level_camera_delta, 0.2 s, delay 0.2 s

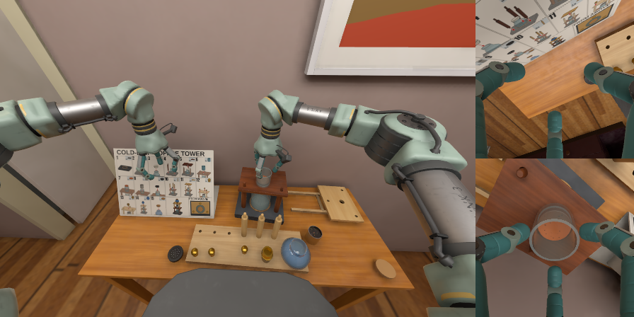R 102 404 443, -1 100 1, -100 -1 3, 59, tips 0 -38 146, 33 19 147, -32 19 147. L -268 377 416, 1 100 -1, 100 -1 -3, 69, tips 0 43 146, 37 -22 146, -37 -21 146. Base. Camera 645, 0 62 78, 100 0 0

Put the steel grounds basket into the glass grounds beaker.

R544485477500500500504t500498500i502501500m498501500 L500500500500500500501t500499500i500500500m500500500 B500500500
